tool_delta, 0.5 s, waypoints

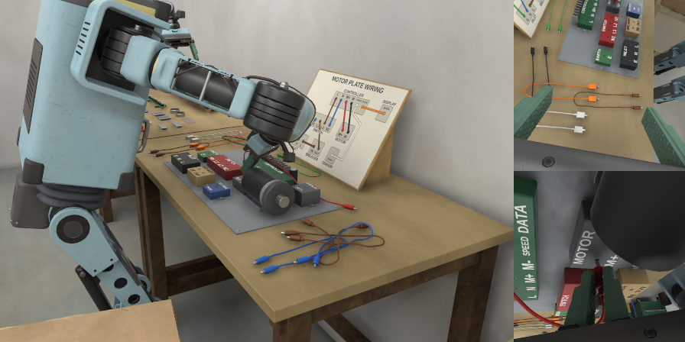R -27 454 1231, -49 82 31, -54 -1 -84, 10. L -267 223 1713, 33 71 -62, -88 0 -47, 100. Base. Camera 518, 0 35 94, 100 0 0

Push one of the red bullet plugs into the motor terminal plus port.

R503500504500500500490 L500500500
